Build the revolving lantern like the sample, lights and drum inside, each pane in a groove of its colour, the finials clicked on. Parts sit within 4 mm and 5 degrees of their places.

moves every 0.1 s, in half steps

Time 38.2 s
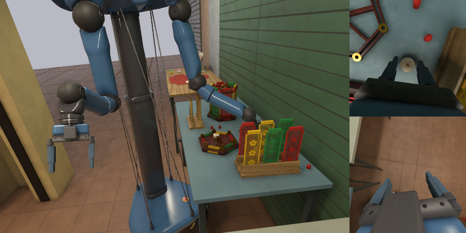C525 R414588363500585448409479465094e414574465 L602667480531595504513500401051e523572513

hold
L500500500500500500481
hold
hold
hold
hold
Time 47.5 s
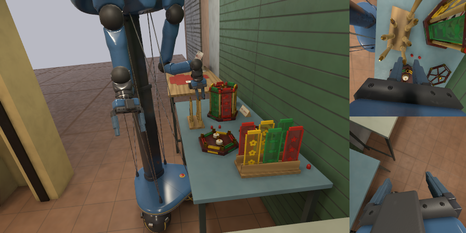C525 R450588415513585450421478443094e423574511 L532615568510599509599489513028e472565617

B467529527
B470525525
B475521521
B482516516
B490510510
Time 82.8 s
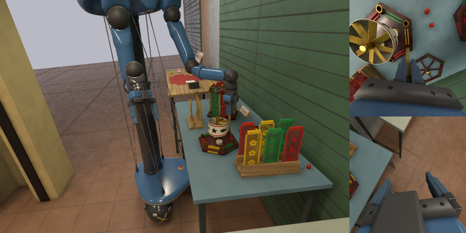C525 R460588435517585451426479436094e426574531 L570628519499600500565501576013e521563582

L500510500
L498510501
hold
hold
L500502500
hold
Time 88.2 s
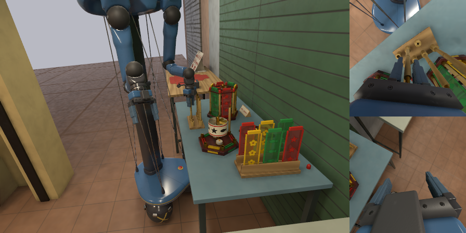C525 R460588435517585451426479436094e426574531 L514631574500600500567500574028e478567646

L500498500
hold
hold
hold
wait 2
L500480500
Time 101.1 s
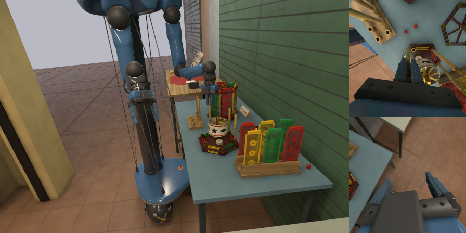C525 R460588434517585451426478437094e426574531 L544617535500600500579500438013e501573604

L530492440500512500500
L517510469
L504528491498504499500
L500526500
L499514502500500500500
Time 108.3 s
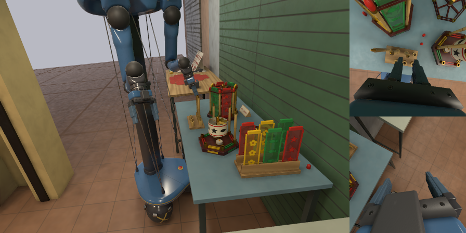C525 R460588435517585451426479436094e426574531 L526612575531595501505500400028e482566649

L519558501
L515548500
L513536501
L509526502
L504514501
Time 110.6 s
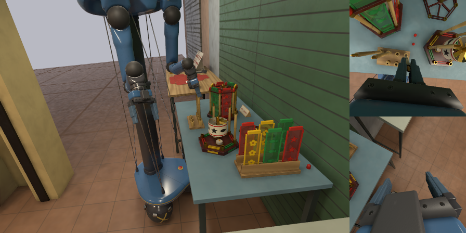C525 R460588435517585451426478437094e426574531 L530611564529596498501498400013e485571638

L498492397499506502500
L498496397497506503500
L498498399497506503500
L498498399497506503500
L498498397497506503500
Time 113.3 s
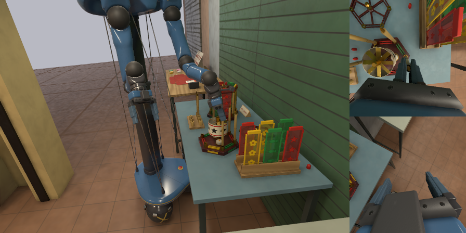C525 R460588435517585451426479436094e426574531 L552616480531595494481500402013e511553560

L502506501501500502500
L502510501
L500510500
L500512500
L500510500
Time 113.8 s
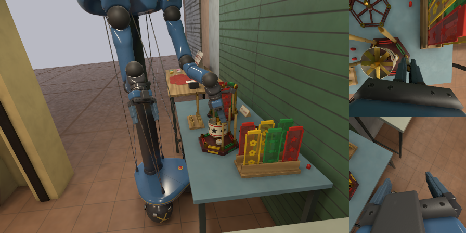C525 R460588435517585451426479436094e426574531 L552618480530595494481500402013e511553559

L500510500
L500510500
L500510500
L500512500
L500512500
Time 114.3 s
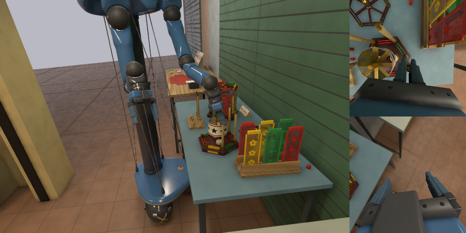C525 R460588435517585451426479436094e426574531 L552621480530595494481500402013e512552559

L500510500
L500510500
L500508500
hold
hold
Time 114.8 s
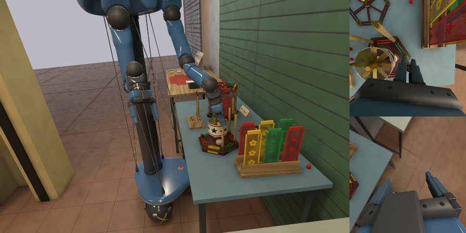C525 R460588435517585451426479437094e426574531 L552624480530595494481500402013e512552558

L501502502500500500515
hold
hold
hold
L500500500
hold
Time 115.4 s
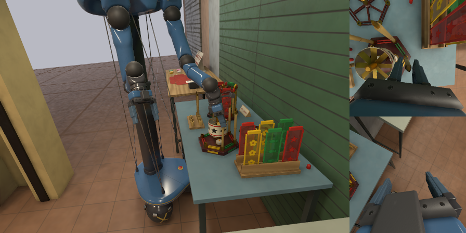C525 R460588435517585451426479436094e426574531 L553624480530595494481500402028e512552558

hold
hold
hold
hold
hold
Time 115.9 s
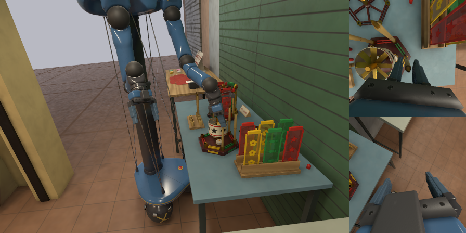C525 R460588435517585451426479436094e426574531 L553624480530595494481500402028e512552558

hold
L494480502
L488462503
L485452504
L483448505
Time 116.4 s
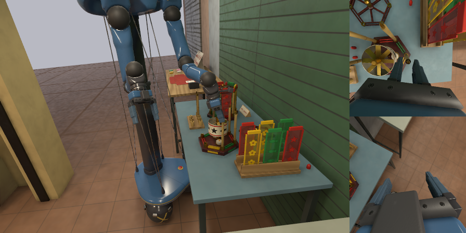C525 R460588434517585451426479436094e426574531 L550617480530595494481500402028e510554560

L482446503
L485448504
L487456505500496500500
L488466509499490502500
L489482530497480505500
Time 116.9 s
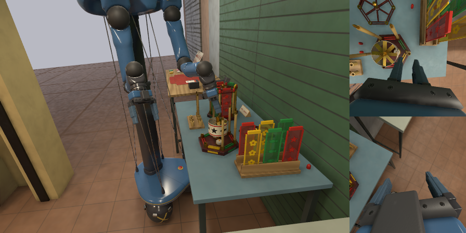C525 R460588434517585451426479436094e426574531 L546604482529595494485499401028e508556562

L490498556496472507500
L488506582494468508500
L486506597494466508500
L484506604496466509500
L484508605496466509500
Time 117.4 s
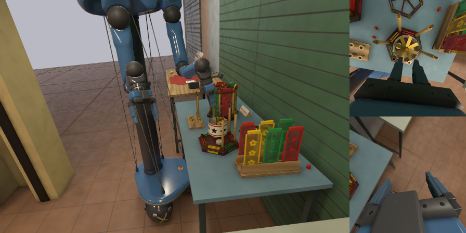C525 R460588435517585451426479436094e426574531 L542605507522597497518493402028e505566580

L484508605496468507500
L484508604498468507500
L484508604498468509500
L484506605496468509500
L484506605496468507500
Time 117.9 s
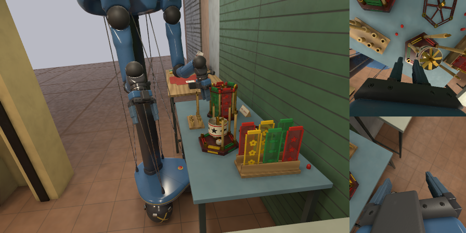C525 R460588434517585451426479436094e426574531 L537607536515599499547491412028e499573604

L484504604496468507500
L482504604498468509500
L481502602498468509500
L481500602498468509500
L479500603500466508500
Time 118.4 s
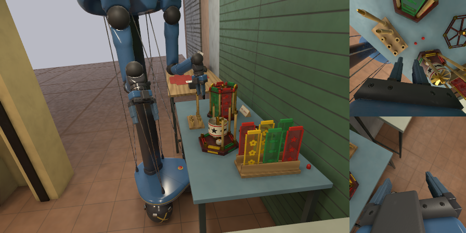C525 R460588435517585451426479436094e426574531 L533607562508600499570493429028e486573626

L481500600500466508500
L482502596500468508500
L486508582500474508500
L491514560502480506500
L497512536503486503500
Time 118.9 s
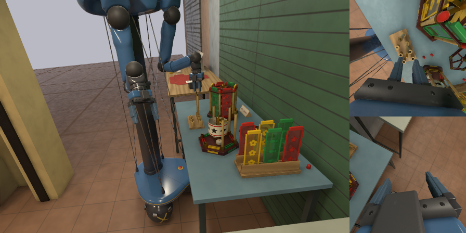C525 R460588435517585451426479436094e426574531 L528609586501600500588499452028e469568636

L500506516
L502502506500498500500
hold
hold
hold
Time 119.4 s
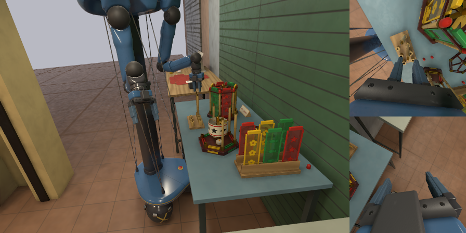C525 R460588435517585451426479436094e426574531 L529610588500600500589500454028e467567636

hold
hold
L500518500
L500538500
L500556500
L498566501
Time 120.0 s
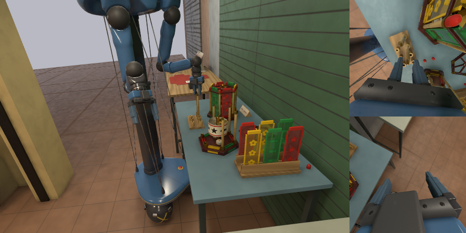C525 R460588435517585451426479436094e426574531 L529617588500600500589500454028e466567637

L499562502
L501550502
L502536499
L499526498
L500514500
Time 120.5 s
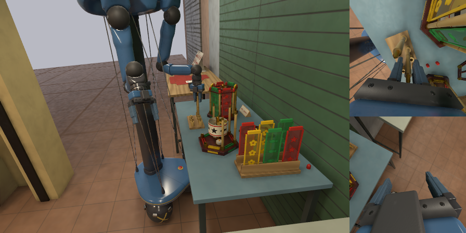C525 R460588435517585451426479436094e426574531 L529630588500600500589500454028e466567637

hold
L500500500
L500500500500500500472
hold
hold
hold
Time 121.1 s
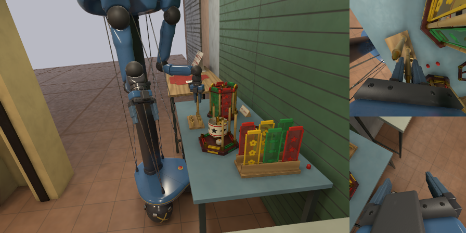C525 R460588435517585451426479436094e426574531 L529631588500600500589500454015e466567637

hold
hold
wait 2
L500480500
L500460500
L498450501
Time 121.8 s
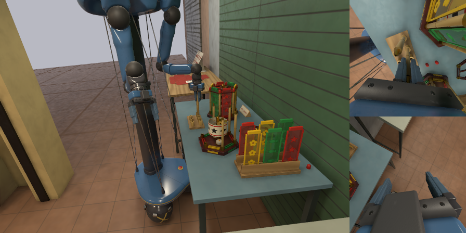C525 R460588435517585451426479436094e426574531 L529627588501600500589499454013e465566637

L499448496500502500500
L501456471500510500500
L503468441500518500500
L503482417501520502500
L501490402499518502500
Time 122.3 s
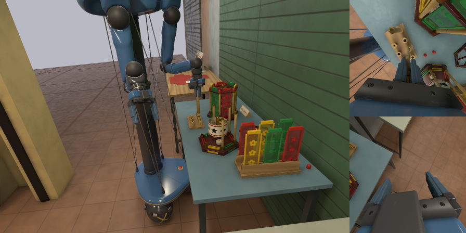C525 R460588435517585451426479437094e426574531 L529617579501600500584499446013e476570635

L500494397498518501500
L497498395498518501500
L496500398498518501500
L494498398498516501500
L494498398500516500500
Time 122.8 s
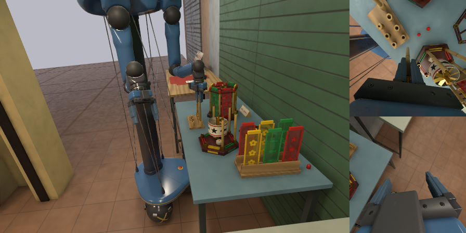C525 R460588435517585451426478437094e426574531 L528616548500600500573499431013e493574618

L495498396500516500500
L495498396498518501500
L494498400498518501500
L494498415500516500500
L495500433500516500500
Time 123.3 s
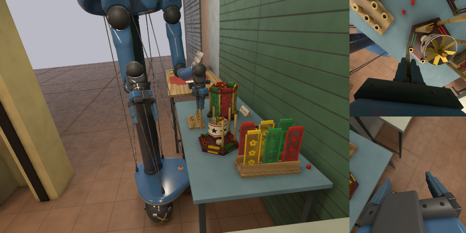C525 R460588434517585451426478437094e426574531 L527616522500600500561500421013e501571595

L497516464498512501500
L499528490
L501526502
L501514502
hold
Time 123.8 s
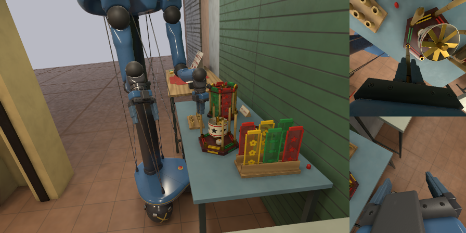C525 R460588435517585451426478436094e426574531 L526621515500600500556500417013e502570591

hold
L500500500
hold
hold
hold
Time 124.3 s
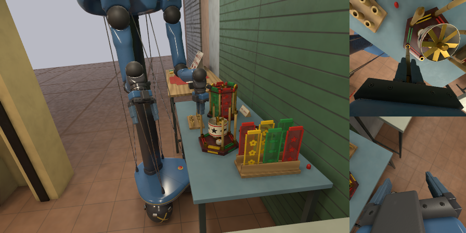C525 R460588434517585451426479436094e426574531 L526621515500600500556500417013e502571591

L501500502
L502502501
L505504503
L505504503502500499500
L503506503
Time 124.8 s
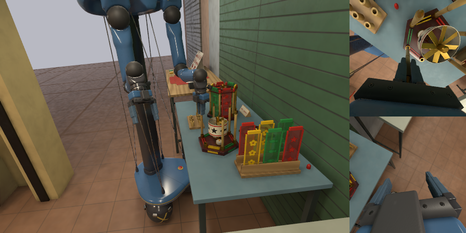C525 R460588435517585451426479436094e426574531 L527622516500600500556500417013e502571591

L502508501
L500510500
L500510500
L500510500
L500510500
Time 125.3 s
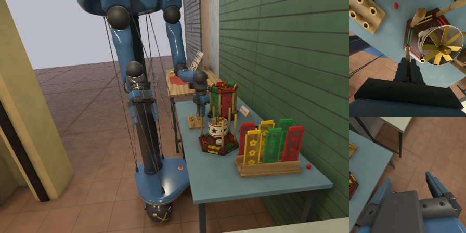C525 R460588435517585451426479436094e426574531 L527625516500600500556500417013e502571592

L500510500
L500510500
L500510500
L500510500
L499510502
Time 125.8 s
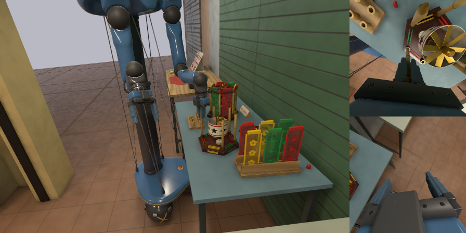C525 R460588435517585451426479436094e426574531 L527628516500600500556500417013e502571592

L499512502
L500512500
hold
hold
L500502500500500500515
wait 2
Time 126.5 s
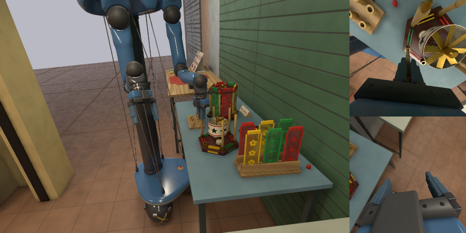C525 R460588435517585451426479436094e426574531 L527630516500600500556500417013e502571592

hold
hold
hold
hold
hold
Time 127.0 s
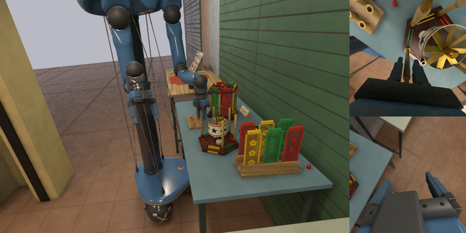C525 R460588435517585451426479436094e426574531 L527630516500600500556500417028e502571592

hold
hold
hold
hold
L500496500
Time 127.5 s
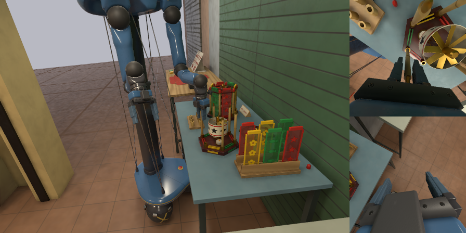C525 R460588435517585451426479436094e426574531 L527630516500600500556500417028e502571592

L500480500
L500460500
L500450500
L500444500
L500442500
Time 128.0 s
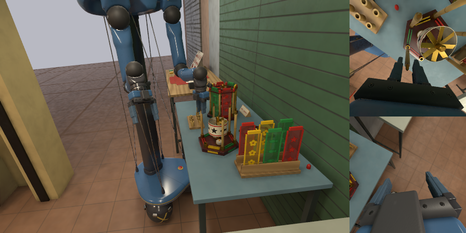C525 R460588435517585451426479436094e426574531 L527618516500600500556500417028e502570591

L500444500500500500500
L502448508497500497500
L504454522496500491500
L504472555495502489500
L502490586496502486500
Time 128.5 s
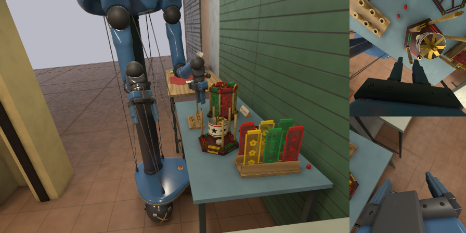C525 R460588434517585451426479436094e426574531 L528606524507600496555493417028e500572596

L501502605501500487500
L497508608504502491500
L495508609508502492500
L495504607510500491500
L495500607510500491500
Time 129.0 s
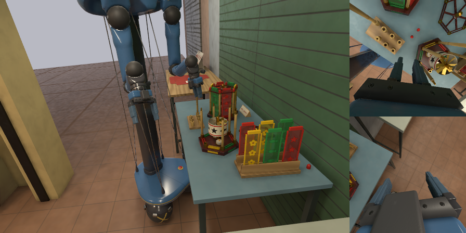C525 R460588435517585451426479436094e426574531 L527607551516599501554492416028e491574622

L493498607511500493500
L493496607511500493500
L493494607511500493500
L491492606511500493500
L490492602511498493500
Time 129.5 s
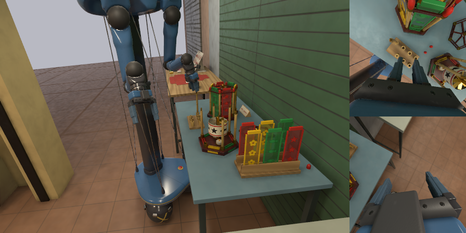C525 R460588435517585451426479436094e426574531 L525606584523597510553496416028e479567646

L492494587511498493500
L495494567509500494500
L497496542
L497498519504500499500
L500500506
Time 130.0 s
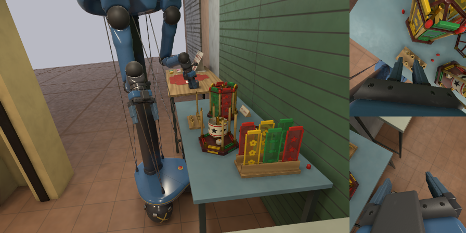C525 R460588435517585451426479437094e426574531 L523605597526595516554499416028e471560658

hold
hold
hold
hold
L505516503
L510536506
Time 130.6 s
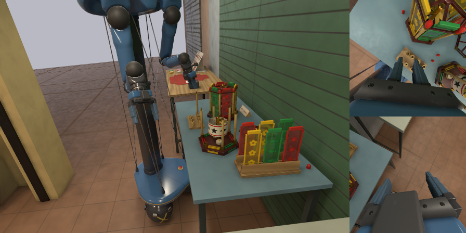C525 R460588435517585451426479436094e426574531 L524605597526595516554499416028e470560658

L515554509
L518562512
L515558510
L513548509
L510536506
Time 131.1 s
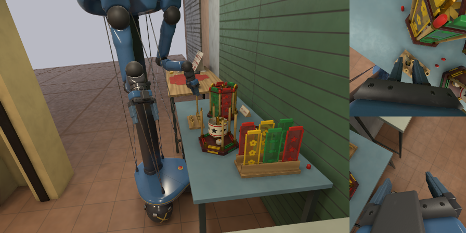C525 R460588435517585451426479436094e426574531 L528622600526595516554500416028e464560654

L507526504
L503514503
hold
hold
L500498500500500500472
hold
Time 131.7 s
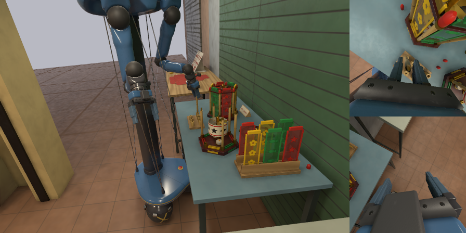C525 R460588435517585451426479436094e426574531 L529625601526595516554499416028e462560652

hold
hold
L500500500
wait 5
L502502499
hold
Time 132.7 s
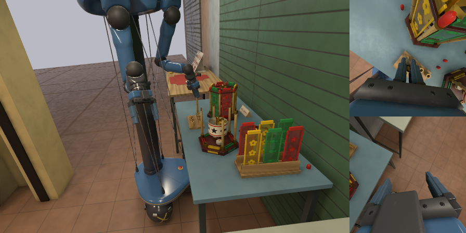C525 R460588435517585451426479436094e426574531 L529625601526595516554500416013e463560652

hold
L500482500
L500462500
L500450500
L501444496
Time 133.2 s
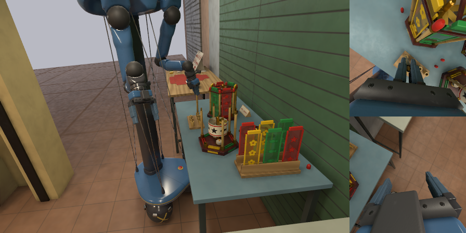C525 R460588435517585451426479436094e426574531 L529618601526595516554499416013e462560652

L505444472493500498500
L510448444486502495500
L514454420486502493500
L514460405486502495500
L513462399485502498500
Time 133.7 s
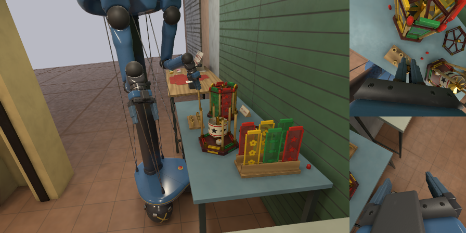C525 R460588435517585451426479437094e426574531 L531605587530595507553490416013e474565648

L513464399485502498500
L511464400487502497500
L511462400486502495500
L509464400486502495500
L509466400487502497500
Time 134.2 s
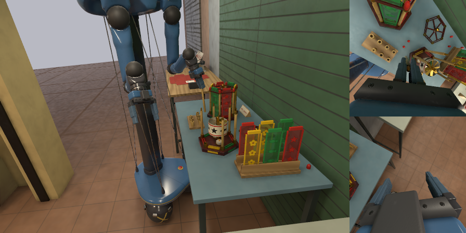C525 R460588435517585451426478437094e426574531 L535595559533594494550477417013e489573628

L505468400489502497500
L502468398489502497500
L496472398489502499500
L492478399492502500500
L488488398496502501500
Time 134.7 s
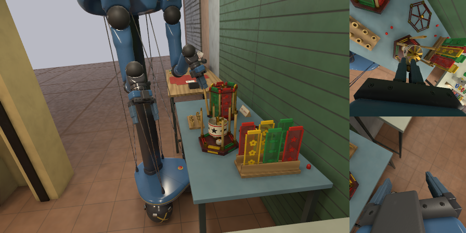C525 R460588435517585451426478437094e426574531 L535587528535592484548467419013e497573604

L482500399501500504500
L479516404506498507500
L479530411512498507500
L483546420519498508500
L490556430522496507500
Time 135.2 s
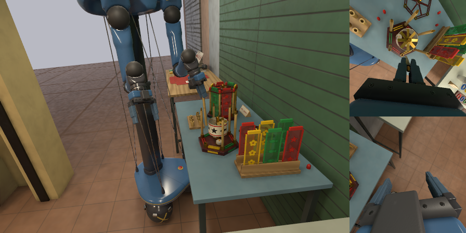C525 R460588435517585451426478437094e426574531 L530593502530595494551478417013e500566579

L496562445522494507500
L501562458522494505500
L504560474521496503500
L503554489519496503500
L501548498511496503500
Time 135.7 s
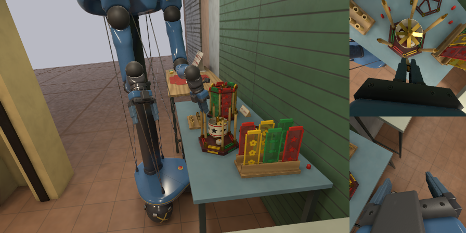C525 R460588434517585451426479437094e426574531 L530609491526595516556498417013e502556561

L501540502504498501500
L499526502
L498514501
L500506500
hold
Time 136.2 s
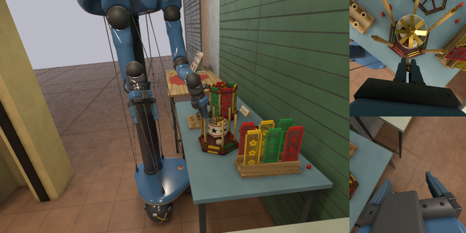C525 R460588435517585451426479436094e426574531 L530616491526595518557500418013e502555560

hold
hold
hold
L501500502
L501504504499500502500
L501506504497500503500
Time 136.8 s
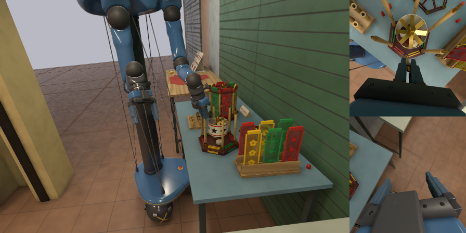C525 R460588435517585451426479436094e426574531 L530616492525595517557500418013e503555560

L501508502
L499510502
L498512501
L500512500
L500510500
